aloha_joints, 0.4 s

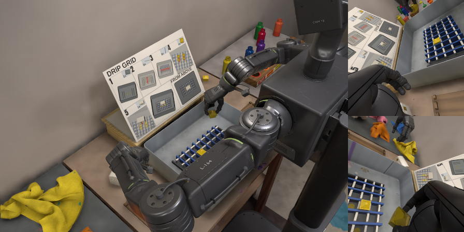R joints 55 38 -76 132 46 -69 30, 364 -1 189, 0 0 -100, 51 86 0, 15, tips 13 20 105, 12 57 105, 6 38 53, -9 35 47, -18 35 43. L joints 88 94 -112 114 113 -42 -58, 375 353 162, 0 -1 -100, -50 87 -1, 44, tips 12 -11 105, 20 -67 105, 5 -67 106, -8 -34 56, -18 -33 50. Torso joints 804. Base. Camera -168 754 1060, 50 -51 -70, -71 -70 0
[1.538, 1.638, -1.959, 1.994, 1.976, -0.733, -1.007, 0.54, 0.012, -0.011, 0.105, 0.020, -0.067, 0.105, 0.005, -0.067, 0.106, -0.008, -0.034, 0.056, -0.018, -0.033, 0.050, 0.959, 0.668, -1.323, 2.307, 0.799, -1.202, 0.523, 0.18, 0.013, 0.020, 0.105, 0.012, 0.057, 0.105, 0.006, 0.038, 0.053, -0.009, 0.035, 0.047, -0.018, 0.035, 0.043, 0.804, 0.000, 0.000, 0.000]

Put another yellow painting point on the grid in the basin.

[1.538, 1.638, -1.960, 1.995, 1.976, -0.732, -1.007, 0.54, 0.012, -0.011, 0.105, 0.020, -0.067, 0.105, 0.005, -0.067, 0.106, -0.008, -0.034, 0.055, -0.018, -0.033, 0.050, 0.863, 0.523, -1.481, 2.112, 0.799, -1.004, 0.173, 0.00, 0.014, 0.029, 0.103, 0.013, 0.048, 0.103, 0.006, 0.037, 0.054, -0.008, 0.035, 0.048, -0.018, 0.035, 0.043, 0.804, 0.000, 0.000, 0.000]
